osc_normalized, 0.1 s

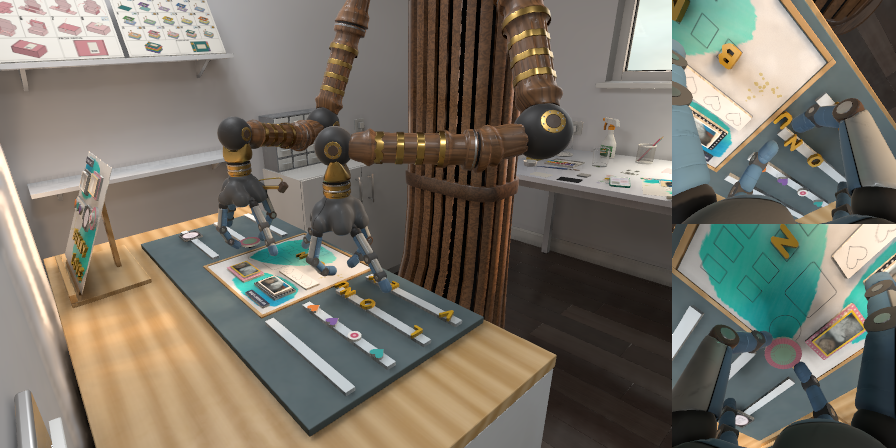R 617 -119 69, 0 0 -100, 100 0 0, 52, tips 0 -36 179, 134 0 167, 0 36 179, -134 0 167. L 536 183 59, 0 0 -100, -100 0 0, 34, tips 0 28 164, 146 0 157, 0 -26 163, -146 0 158. Base. Camera 1046 874 505, -55 -75 -36, -79 60 -6

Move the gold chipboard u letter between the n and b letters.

[-0.017, 0.028, -0.011, 0.000, 0.000, 0.000, 0.61, 0.000, 0.000, 0.000, 0.000, 0.000, 0.000, 0.000, 0.000, 0.000, 0.000, 0.000, 0.000, 0.000, 0.000, 0.000, 0.000, 0.000, 0.000, 0.62, 0.000, -0.038, -0.015, 0.000, 0.000, 0.000, 0.000, 0.000, 0.000, 0.000, 0.000, 0.000, 0.000, 0.000, 0.000]
